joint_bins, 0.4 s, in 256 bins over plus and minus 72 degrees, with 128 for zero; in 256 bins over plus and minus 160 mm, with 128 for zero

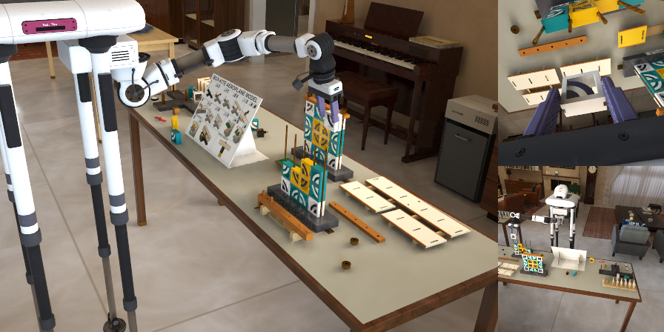R joints 8 111 90 69 84 94 102, 723 -425 348, 24 0 -97, 0 100 0, 53. Torso joints 682. Base. Camera -237 -1620 883, 45 79 -43, 87 -49 2

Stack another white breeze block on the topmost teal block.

128 128 128 128 128 128 128 100 128 80 105 128
